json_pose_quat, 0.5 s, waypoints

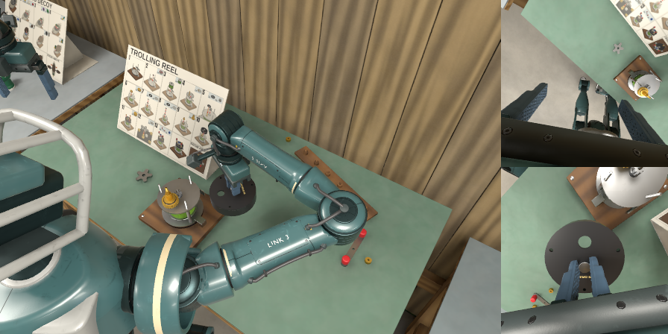R 369 -269 194, 1 0 -100, 81 59 0, 17. L 438 208 415, 0 0 -100, 0 -100 0, 110. Base. Camera -223 -403 990, 64 9 -77, 11 -99 -3
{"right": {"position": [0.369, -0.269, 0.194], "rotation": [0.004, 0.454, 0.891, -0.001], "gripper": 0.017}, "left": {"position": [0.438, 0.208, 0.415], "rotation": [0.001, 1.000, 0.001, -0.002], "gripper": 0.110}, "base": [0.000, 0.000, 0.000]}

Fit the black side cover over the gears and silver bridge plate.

{"right": {"position": [0.365, -0.213, 0.235], "rotation": [0.002, 0.147, 0.989, -0.003], "gripper": 0.007}}
